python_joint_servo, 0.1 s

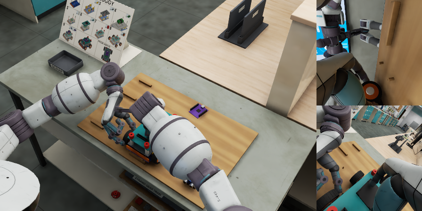R joints 139 37 -87 109 68 -72 57, 782 3 888, 1 1 -100, 94 34 1, 47, tips 21 12 153, 21 104 154, 9 54 93. L joints 100 35 -46 84 129 -106 -142, 725 86 821, -2 -83 -56, 100 -1 -1, 34, tips 23 -21 153, 21 -96 155, 9 -56 78. Torso joints 198. Base. Camera 111 -545 1905, 54 42 -72, 61 -79 0
right.servo_j([2.422, 0.641, -1.525, 1.909, 1.191, -1.265, 0.987])
right.gripper.move(0.047)
right.move_thumb(0.021, 0.012, 0.153)
right.move_index(0.021, 0.104, 0.154)
right.move_middle(0.009, 0.054, 0.093)
left.servo_j([1.752, 0.616, -0.805, 1.473, 2.258, -1.858, -2.474])
left.gripper.move(0.034)
left.move_thumb(0.023, -0.021, 0.153)
left.move_index(0.021, -0.096, 0.155)
left.move_middle(0.009, -0.056, 0.078)
torso.move(0.198)
base.move(0.000, 0.000, 0.000)

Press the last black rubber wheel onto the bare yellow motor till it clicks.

right.servo_j([2.413, 0.627, -1.537, 1.881, 1.224, -1.279, 0.965])
right.gripper.move(0.048)
right.move_index(0.022, 0.106, 0.155)
left.servo_j([1.753, 0.617, -0.804, 1.465, 2.259, -1.865, -2.477])
left.gripper.move(0.035)
left.move_index(0.021, -0.096, 0.154)
